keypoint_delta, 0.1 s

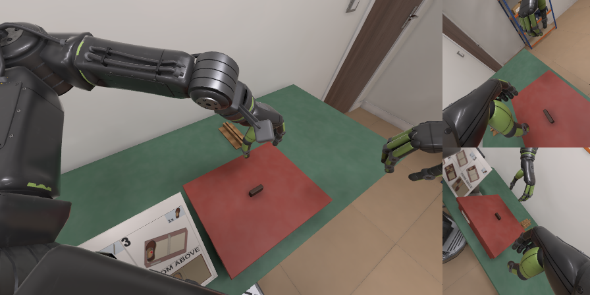R 379 312 203, 0 100 0, -83 1 56, 26, tips 15 26 124, 21 67 125, 4 67 125, -13 68 121, -27 70 109. L 96 326 282, 4 100 2, -87 4 -48, 66, tips 15 -6 124, 21 -87 125, 4 -87 125, -13 -88 122, -27 -88 110. Base. Head 14 49. Camera 623, 0 76 65, 100 0 0

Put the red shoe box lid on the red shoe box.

R500500500504500498496500503t500500500i500500500l500500500 L499486502504500502496501497t500500500i500499500m500500500r500500500l499498499 B500500500
